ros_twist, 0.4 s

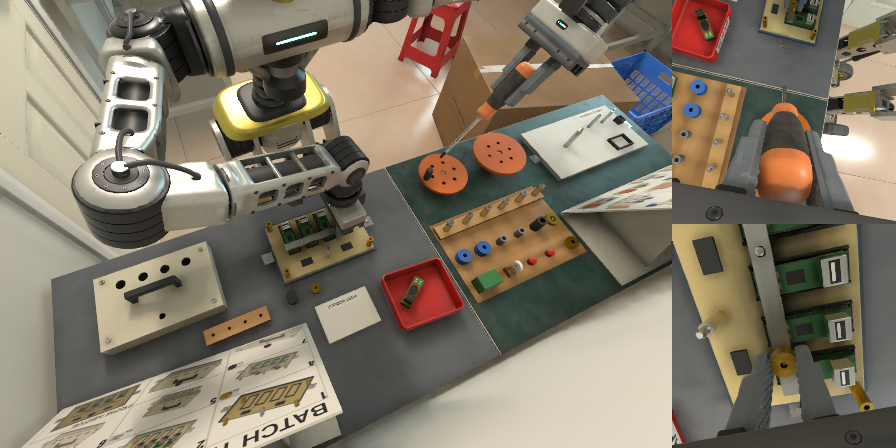R 336 -29 843, 0 0 -100, -100 5 0, 19. L 350 271 1086, -4 -49 -87, -100 8 0, 29. Base. Camera 607 -212 1451, -40 26 -88, 48 88 5

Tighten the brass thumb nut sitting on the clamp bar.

right_twist: {linear: {x: 0.000, y: 0.000, z: 0.000}, angular: {x: 0.00, y: 0.00, z: -2.19}}
right_gripper: {position: 0.000}
left_twist: {linear: {x: 0.000, y: 0.000, z: 0.000}, angular: {x: 0.00, y: 0.00, z: 0.00}}
left_gripper: {position: 0.001}
cmd_vel: {linear: {x: 0.000, y: 0.000}, angular: {z: 0.000}}
